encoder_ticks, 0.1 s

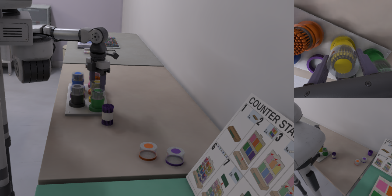R joints -101 95 77 137 77 95 117, 509 168 80, 0 0 -100, 44 -90 0, 57. Torso joints 545. Base. Camera 193 -1109 544, 37 86 -36, 93 -37 8
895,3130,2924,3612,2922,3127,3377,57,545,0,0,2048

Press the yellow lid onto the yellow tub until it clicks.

895,3126,2933,3614,2932,3124,3377,72,545,0,0,2048
